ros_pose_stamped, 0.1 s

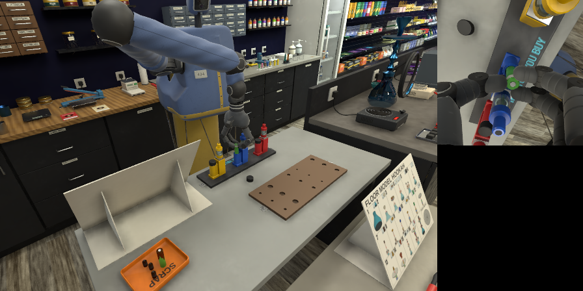R 553 -67 113, -1 0 -100, -85 -52 1, 5, tips 0 -15 158, 15 13 159, -15 12 160. Base. Camera 1379 -538 640, -80 37 -48, 44 89 -5
pose: {position: {x: 0.5530, y: -0.0667, z: 0.1126}, orientation: {x: 0.873, y: -0.488, z: -0.003, w: 0.003}}
gripper: {position: 0.0053}
thumb: {thumb_x: 0.0000, thumb_y: -0.0153, thumb_z: 0.1581}
index: {index_x: 0.0152, index_y: 0.0132, index_z: 0.1594}
middle: {middle_x: -0.0152, middle_y: 0.0119, middle_z: 0.1597}
base: {forward: 0.0000, left: 0.0000, turn_left: 0.000}

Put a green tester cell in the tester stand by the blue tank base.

pose: {position: {x: 0.5543, y: -0.0663, z: 0.0909}, orientation: {x: 0.873, y: -0.488, z: -0.003, w: 0.002}}
gripper: {position: 0.0000}
thumb: {thumb_x: 0.0000, thumb_y: -0.0117, thumb_z: 0.1563}
index: {index_x: 0.0152, index_y: 0.0106, index_z: 0.1578}
middle: {middle_x: -0.0152, middle_y: 0.0082, middle_z: 0.1579}
base: {forward: 0.0001, left: 0.0000, turn_left: 0.000}
